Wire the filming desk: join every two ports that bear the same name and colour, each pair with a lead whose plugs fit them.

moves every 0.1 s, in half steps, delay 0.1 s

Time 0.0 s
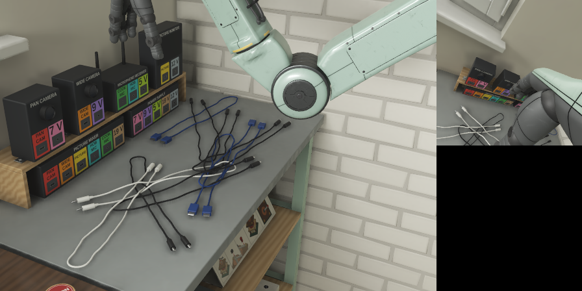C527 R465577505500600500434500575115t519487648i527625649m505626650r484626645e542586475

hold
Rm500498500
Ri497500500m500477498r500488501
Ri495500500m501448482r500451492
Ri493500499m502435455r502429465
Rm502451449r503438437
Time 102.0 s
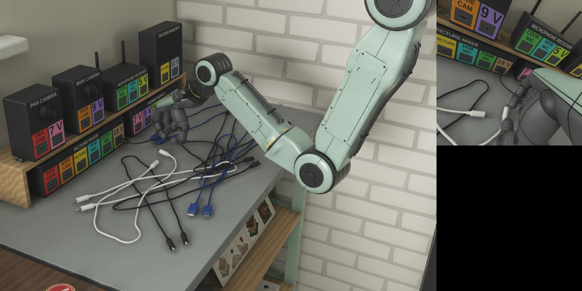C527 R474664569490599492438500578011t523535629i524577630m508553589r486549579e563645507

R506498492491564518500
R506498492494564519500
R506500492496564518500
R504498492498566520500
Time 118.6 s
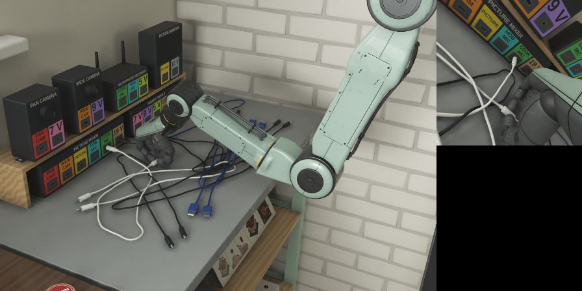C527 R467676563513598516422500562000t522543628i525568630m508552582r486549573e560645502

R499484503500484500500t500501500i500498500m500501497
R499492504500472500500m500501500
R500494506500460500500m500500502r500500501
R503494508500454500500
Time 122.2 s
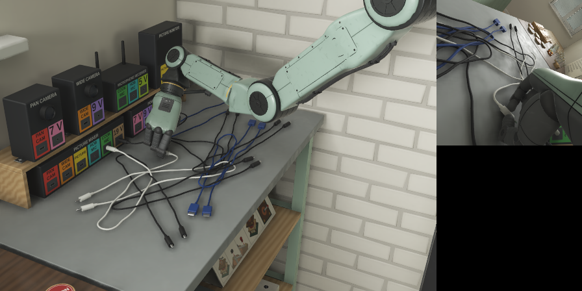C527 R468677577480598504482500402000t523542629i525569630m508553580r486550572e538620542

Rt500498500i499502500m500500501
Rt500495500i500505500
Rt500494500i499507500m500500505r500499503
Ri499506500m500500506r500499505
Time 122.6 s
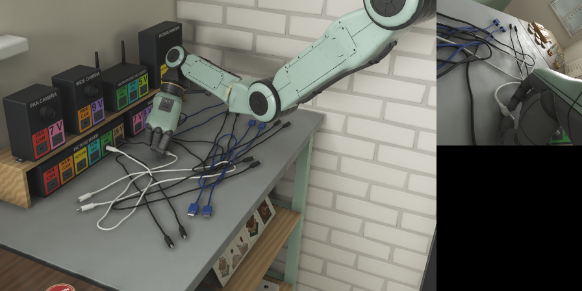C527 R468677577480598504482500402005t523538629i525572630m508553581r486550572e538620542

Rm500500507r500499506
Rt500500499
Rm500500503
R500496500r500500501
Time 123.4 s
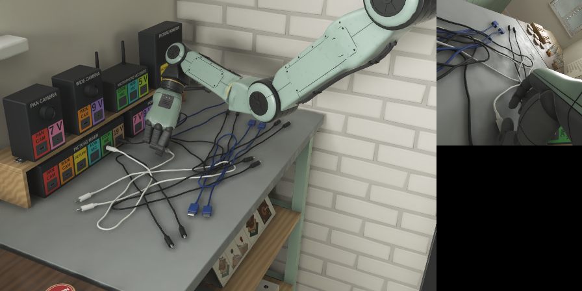C527 R468674577480598504482500402010t523535628i524577630m508552589r486548579e538620542

R501476497500528500500
R505480496500546500500
R504484494500560500500
R504490494500568500500
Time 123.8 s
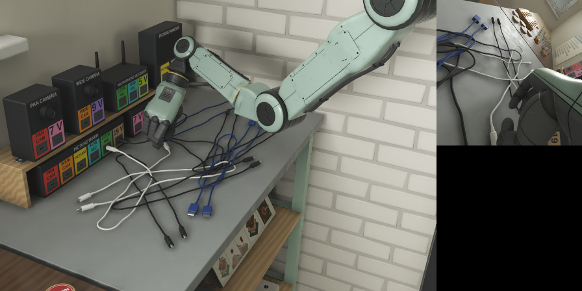C527 R469669576482598509457500409010t523535628i524577630m508552589r486548579e542625539

R504492494501570502500
R506492494501572502500
R507494496500572500500
R506494494498572501500
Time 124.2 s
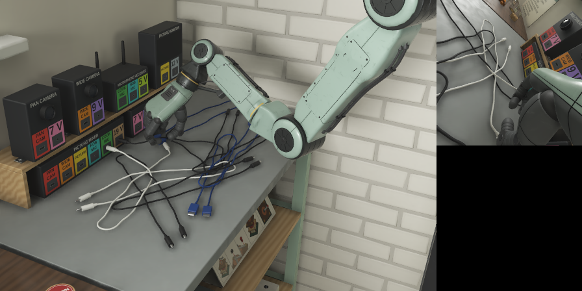C527 R470667576489598518417501445010t523535628i524577630m508552589r486548579e552636527

R504494494496570499500
R504494494491570499500
R504494494485570501500
R507496496482568502500
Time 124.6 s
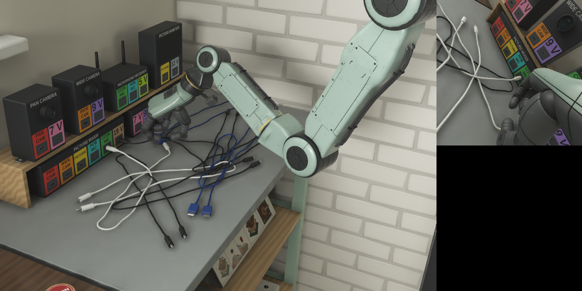C527 R472665574499599515400500496010t523535628i524577630m508552589r486548579e558642517

R507496496480568503500
R506496494481568506500
R506496494482568508500
R508498493482568510500
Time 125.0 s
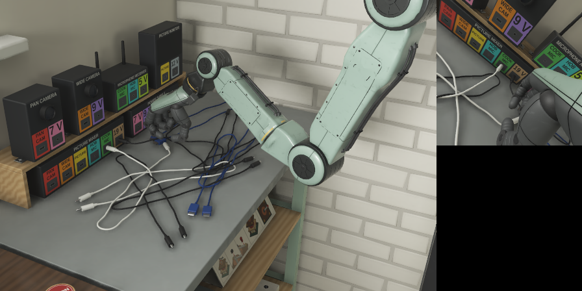C527 R473665573499600500412499547010t523535628i524577630m508552589r486548579e561644512

R506496492484568514500
R506498492486568515500
R506498492489568516500
R506498492491566518500
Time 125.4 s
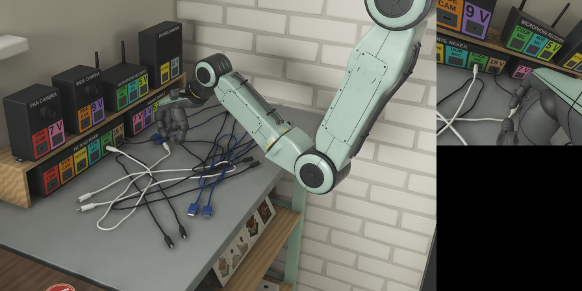C527 R474664571486599491447500585010t523535628i524577630m508552589r486548579e564646506

R506498492494564519500
R506498492496564518500
R506500492497566518500
R504500492500566519500
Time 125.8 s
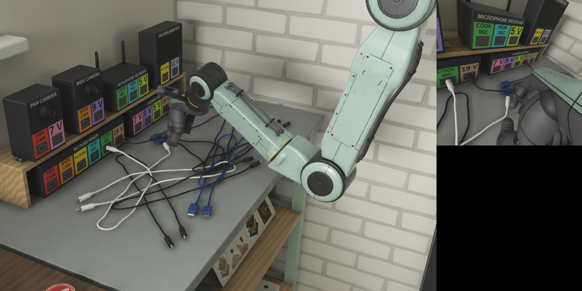C527 R475663569469595498494500600010t523535628i524577630m508552589r486548579e566647501

R503500491504566520500
R503500491506566519500
R503502491508566516500
R501502491508566516500
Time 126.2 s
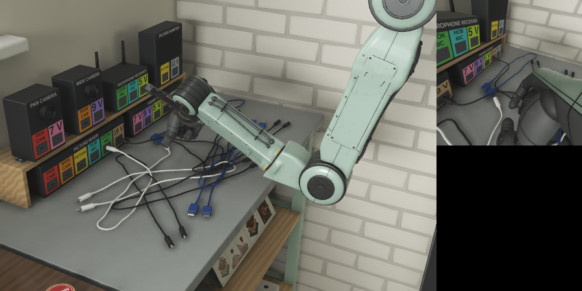C527 R476663568459589520544499590010t523535628i524577630m508552589r486548579e564647498

R500502494506562511500
R500504494504552505500
R501506496503536501500
R501508497500522500500
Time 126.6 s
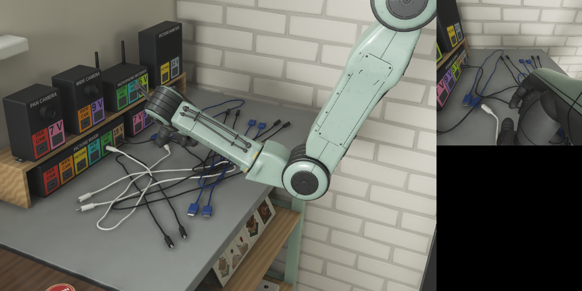C527 R476663567466584541577500564010t523535628i524577630m508552589r486548579e554644498

R499506498497510499500
hold
R500500500
hold
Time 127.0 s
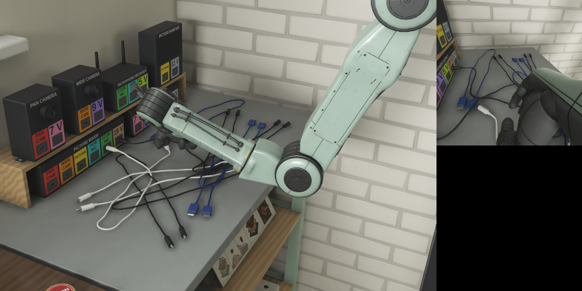C527 R476664567469585543581500558010t523535628i524577630m508552589r486548579e550643499

R501502502500500500500
R496504508500506500500
R494508515500514500500
R490512527500520500500
R487516536500522500500
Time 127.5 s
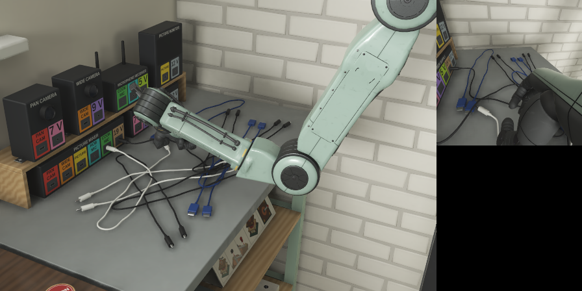C527 R476665569471585545584500554010t523535628i524577630m508552589r486548579e548642500

R487520542500522500500
R485524545500520500500
R485526545500514500500
R488528540498508501500
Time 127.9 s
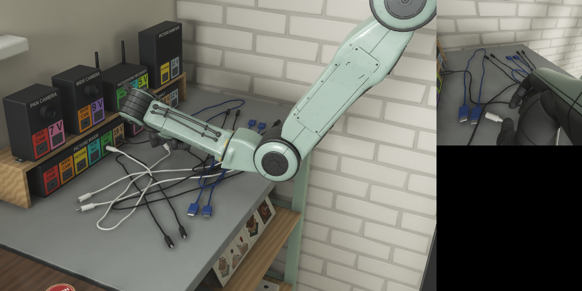C527 R473670578479585549592500539010t523535628i524577630m508552589r486548579e538636506

R492530528498504501500
R496530514
R497524505
R498514501
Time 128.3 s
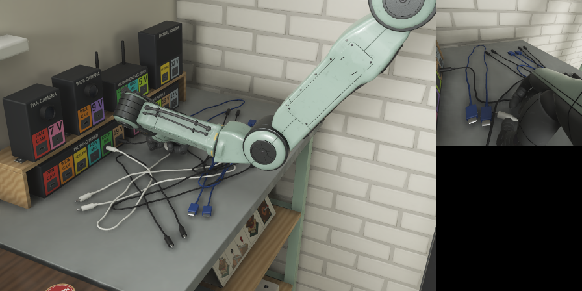C527 R471677585482585549594500535010t523535628i524577630m508552589r486548579e534633510

R500508500
hold
Rt499500501r500500501
hold
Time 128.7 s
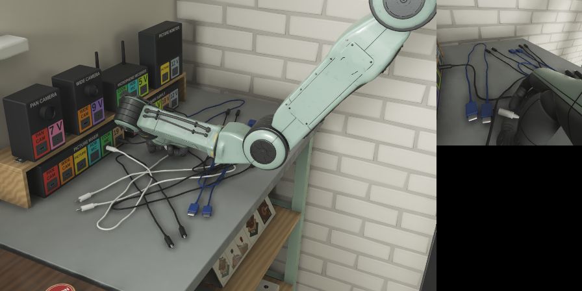C527 R471678585481585549594500535010t523535628i524577630m508552589r486548579e534633510

Rt499501501i500499501
Rt499504500i500496500
Ri500495500
Ri500495500
Ri501495500
Rt500502500i501495500
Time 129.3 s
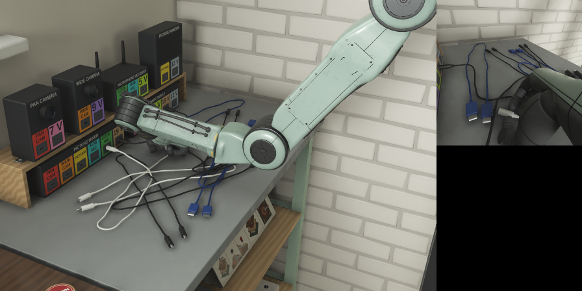C527 R471678585481585549594500535004t523539628i524572630m508552589r486548580e534633510

Ri501495500
Rt499503500i500495500
Rt499500501i499500500
Rt500501500i500499499r500500499
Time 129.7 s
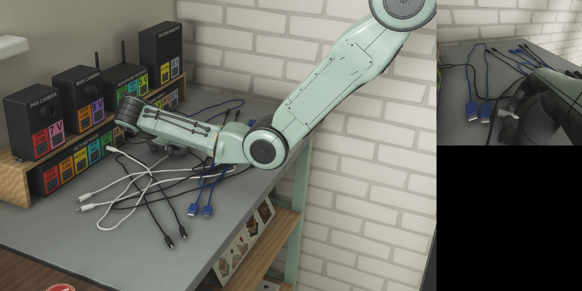C527 R471678585481585549594500535000t523540628i525567631m508552589r486548580e534633510

Rt500503499i501497498m500500496r500500496
hold
Rt500504498i501496498r500500496
Rt500504499m500500496r500500497
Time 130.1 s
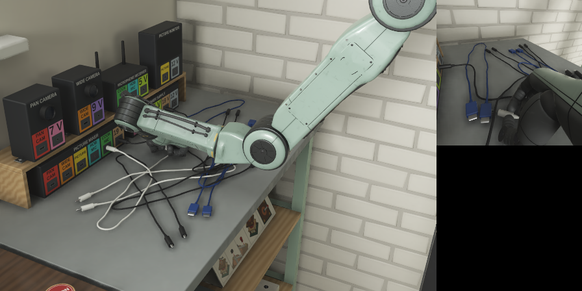C527 R471678585481585549594500535000t523541628i525567630m508553586r486548577e534633510

Rm500500496r500500497
Ri500496499r500500497
Rm500500496r500501497
hold
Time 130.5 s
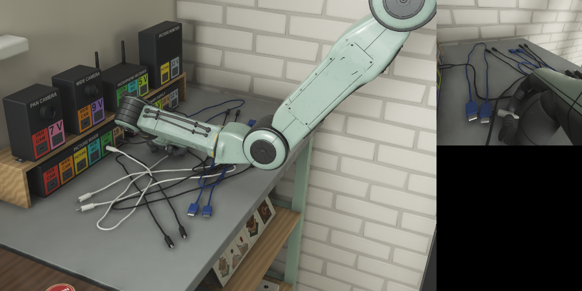C527 R471678585481585549594500535000t523541628i525566630m508553582r486549574e534633510

Rm500500496r500501497
hold
Rm500501497r500501497
hold
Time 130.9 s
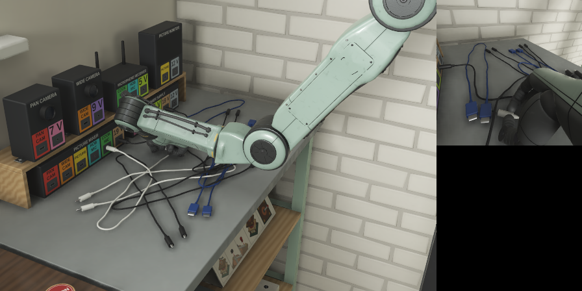C527 R471678585481585549594500535000t523541628i525566630m508553577r486550570e534633510

hold
R503500495r500501499
R505498490
R506494485
R505490484t500503499i501498499m500500501
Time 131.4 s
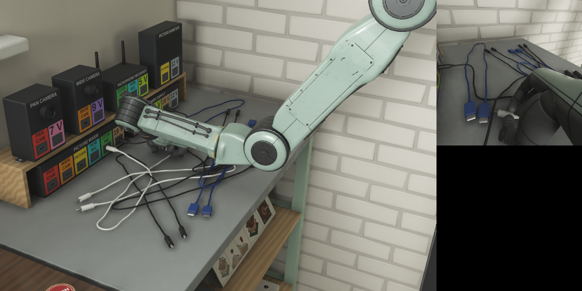C527 R472678584481585549594500535000t523541628i525566631m508554576r486551568e535633509

R504484486t500502499m500500503r500499502
R504480492i500498499m500499504r500499503
R501486497m500499504r500499504
hold
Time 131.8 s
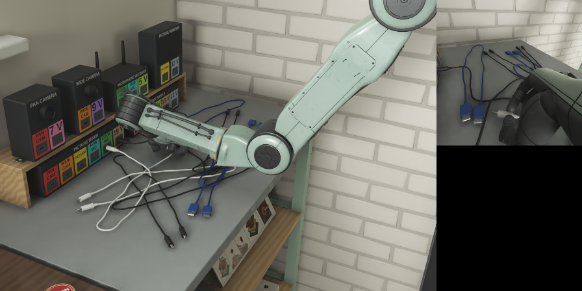C527 R473675581481585549593500535000t522541628i525566631m508553578r486551569e536634508

hold
R500480500500498500500t501503499m500500502r500500501
R498458501500494500500t501505498i501496498m500501499r500500499
R494444500500484500500m500501497r500501497
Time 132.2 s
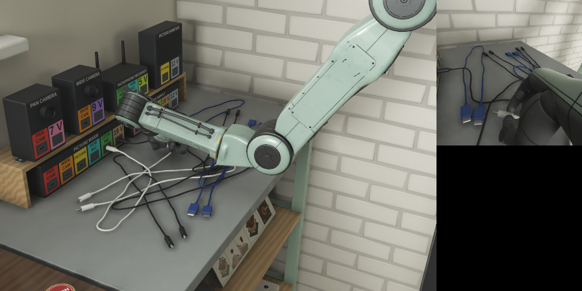C527 R472673581481585549593500536000t522541628i525566631m508552581r486550572e536635508

R490438501502472499500t501506498i501495497m500500496
R488438502502466499500i501494497m500500497r500501497
R484442503500464500500t501507497i501493497m500501498
R480448504501462502500t501508496i502492496
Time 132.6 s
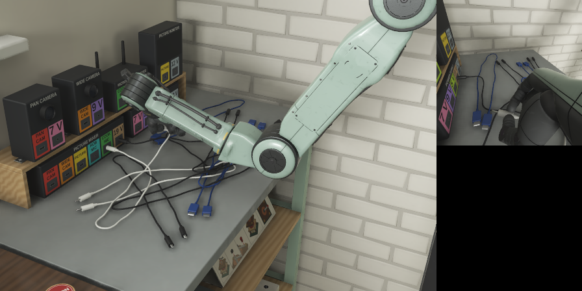C527 R470659581472585545585500553000t523542628i525566631m508553578r486551569e539636507

R477456506503462501500t501509496i502491496
R471460508502462499500t501510495i502490494m500500499
R468464511500464500500t501512495i501489494
R462478513501468502500r500500499
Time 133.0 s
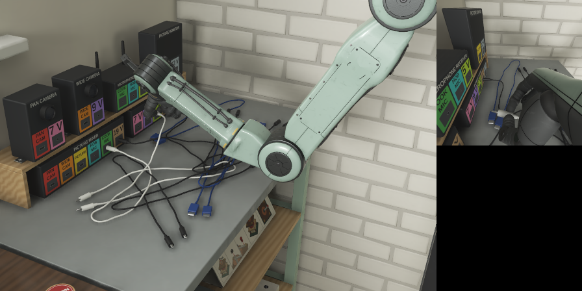C527 R464649582461585535566500575000t523542629i526566631m508554576r486551568e542638507

R459488516501476502500
R465498516500486500500
R473506513
R485506507t501510495i502491494
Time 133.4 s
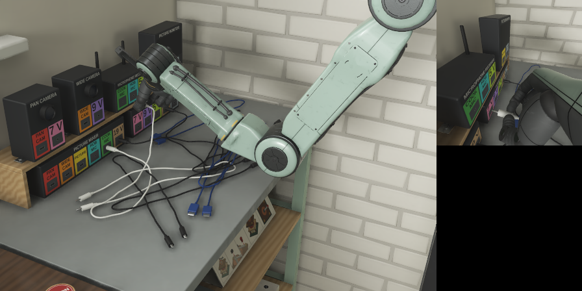C527 R456646585455585527551500586000t522542629i525566631m508554576r486551567e540636509

Rt501506497i501494497r500501500
Rt501505497i501495497
hold
R498500501
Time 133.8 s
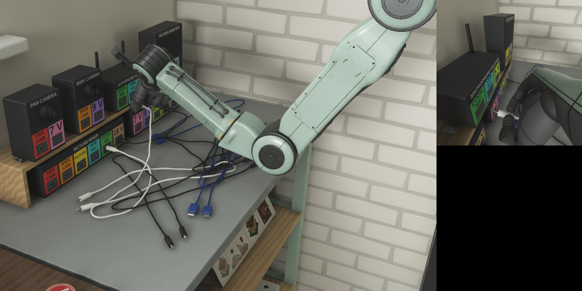C527 R454647586454585527551500586000t522542629i525566631m508554576r486552567e539636510

R489502506500498500500
R482504510498496501500
R480502511498496501500
R482500508500498500500
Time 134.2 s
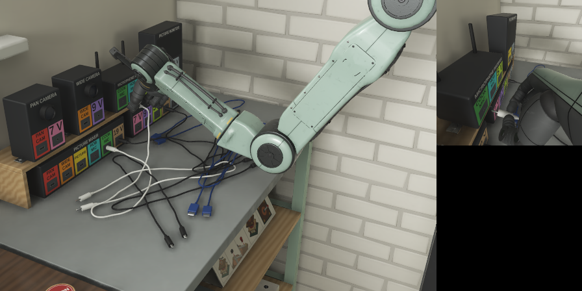C527 R452647587454585526550500587000t523542629i525566631m508554576r486552567e538635511

R487500506
R491500505
R493500504
R494500502
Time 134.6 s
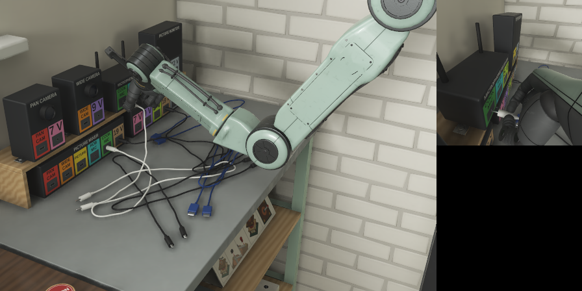C527 R449647588454585526549500587000t523542629i525566631m508554576r486552567e536633512

hold
hold
Rt501507497i501494497
Rt501508496i501493496
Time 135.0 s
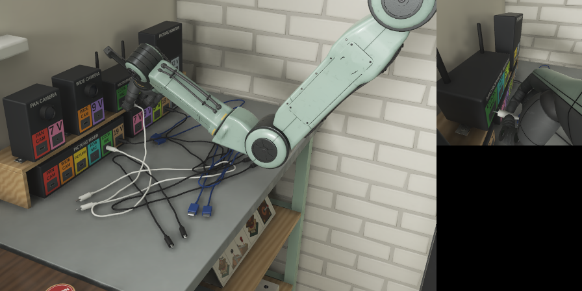C527 R448647589454585526549500587000t522542628i525566631m508554576r486552567e535633512

Rt502511495i502490495m500500501r500499501
R500500500500502500500t503519490i504483489m500500502r500499502
R498498501500504500500t504527483i506476482
R498498501500504500500m499500500r501500500
R497498503500504500500t504524486i505478485m500500498r500501498
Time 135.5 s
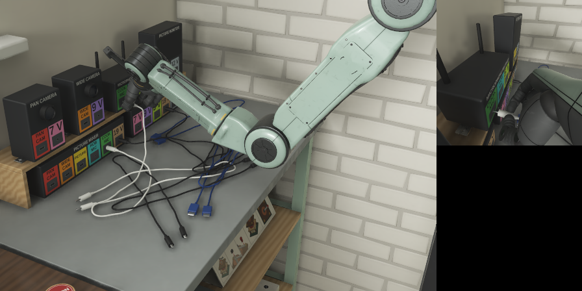C527 R448647588454585526550500587000t522542628i525566631m508554577r486551569e535633512

R496496506500504500500t504525485i506477484
R494496506500506500500t504528483i506474481
R488498508500508500500t505529481i507473479
R482498510500508500500
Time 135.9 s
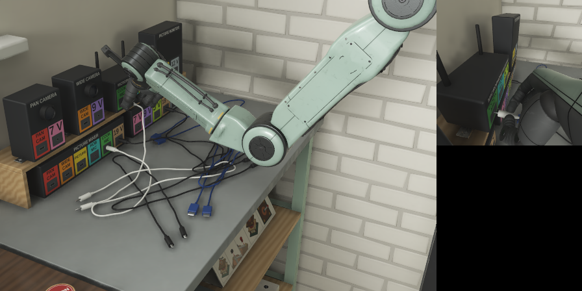C527 R447647589455585528553500585000t521542629i525566632m508554575r486552567e533632512

R478498511
R475498515
R479500513
hold
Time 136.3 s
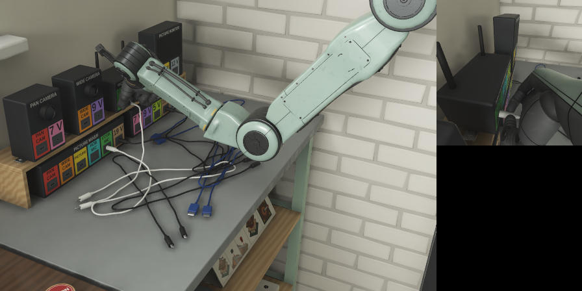C527 R445646590456585529556500583000t519543628i525566632m508554575r486552567e530629513

hold
R492500507
R497500503
R501502502
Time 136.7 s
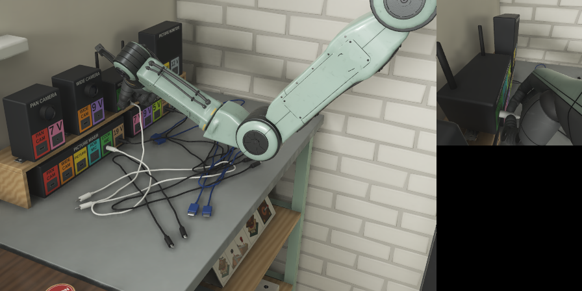C527 R445646590456585529556500583000t519543628i525566632m508554575r486552567e530629513

R503502501
hold
hold
Rt503515492i503485490
R499502503t499500500i500499500
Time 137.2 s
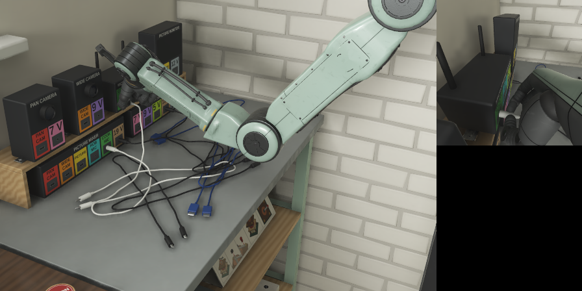C527 R445646590456585529555500583000t520543628i525566632m508554575r486552567e531630513

Rt500499500i500501500
R497502503
R500502500t500499500i499501500
R507502496i499502500
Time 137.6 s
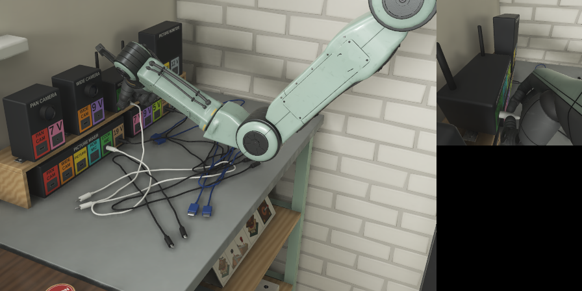C527 R445646590456585529556500583000t519541629i525567632m508554575r486552567e530629513

R521500489t500495500i499506500m500500501r500500501
R534492482t502492500i499510498m500499506r500498505
R542476480t502494500m500499507r500496508
R546464478t502499500i500503499m500500507r500497508
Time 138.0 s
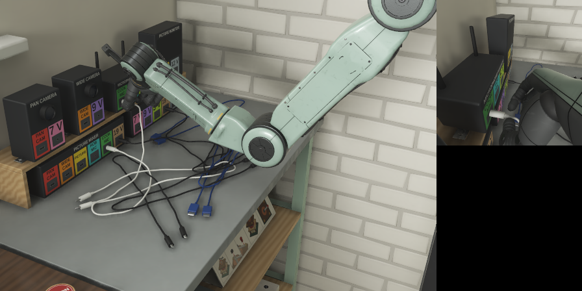C527 R450645587456585529556500583009t520535629i524574631m508553579r486551570e534632512

R538460481t501503500m499500507r500498507
R527462487i500498500m499500507r500500505
R513476494
Rr500500502
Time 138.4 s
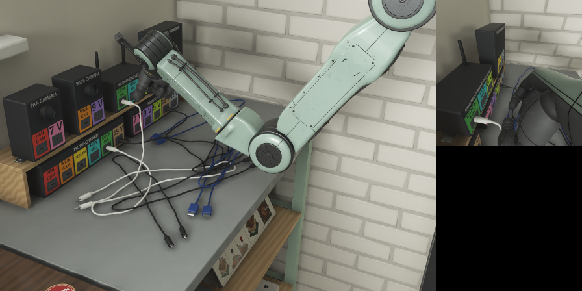C527 R458637584456585529556500583008t522537629i524576631m508553587r486548578e537635510

hold
Rm500500501
R501496497t501498500i500502500
R506484487500496500500
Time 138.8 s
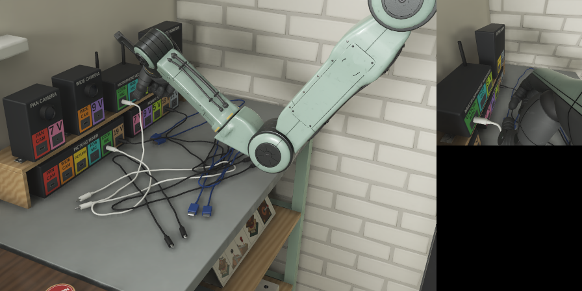C527 R458637583456585529556500583007t522537629i524575631m508553589r486548580e537635510

R508476474500488500500t500498500
R501482458500472500500
R492494444500456500500
R482508434500446500500
